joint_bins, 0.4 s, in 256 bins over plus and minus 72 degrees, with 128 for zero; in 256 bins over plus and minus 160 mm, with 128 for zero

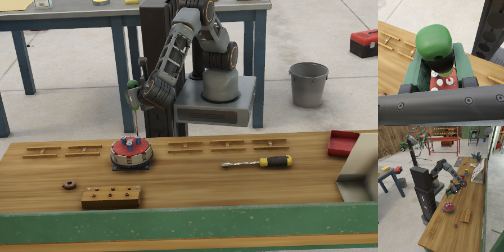R joints 101 35 88 -50 103 -45, -154 -379 1042, -64 66 -40, 72 70 0, 33. Torso joints 474. Base. Camera 357 -1747 1740, -21 84 -49, 98 22 -4

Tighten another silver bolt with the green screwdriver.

132 135 116 136 140 132 1 128 128 128 128
